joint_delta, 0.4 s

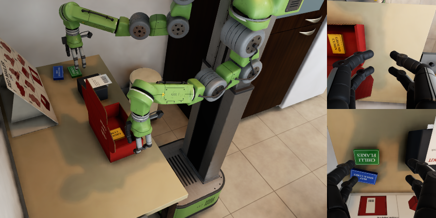R joints 26 0 69 36 50 -133 -69, 506 -405 117, -1 1 -100, -3 100 1, 101, tips 19 -58 146, 18 58 147, -18 58 147, -18 -58 147. L joints 6 -25 94 43 62 -147 -35, 474 231 174, 0 -3 -100, -2 100 -3, 30, tips 18 23 146, 18 -23 147, -18 -22 146, -18 23 147. Torso joints 777. Base. Camera 814 858 1062, -40 -59 -70, -87 47 11

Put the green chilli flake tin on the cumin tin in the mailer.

R549578371497433600389499t500500500i500500500m500500500r500500500 L501498501501500499500499t500500500i500500500m500500500r500500499 B500500500
